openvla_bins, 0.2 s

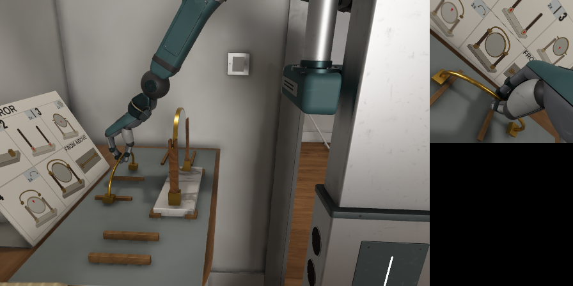R -263 44 833, 4 94 35, -100 0 10, 0, tips 15 43 123, 21 52 125, 4 51 125. Base. Camera 417, 2 -95 -33

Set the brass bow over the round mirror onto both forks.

137 115 128 128 130 130 0 128 129 127 128 127 128 128 128 128 128 128 128
